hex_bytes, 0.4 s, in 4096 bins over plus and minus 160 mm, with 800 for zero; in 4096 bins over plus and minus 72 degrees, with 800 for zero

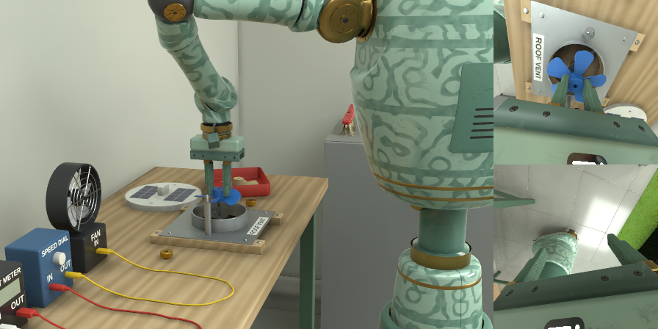R 602 554 1761, 0 100 0, 97 0 25, 110. L -68 445 1403, 1 100 0, -96 1 27, 26. Base. Camera 545, 0 27 96, 100 1 0

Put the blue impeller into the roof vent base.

8008008008008008000007FF80585E800800AF8FED800800800
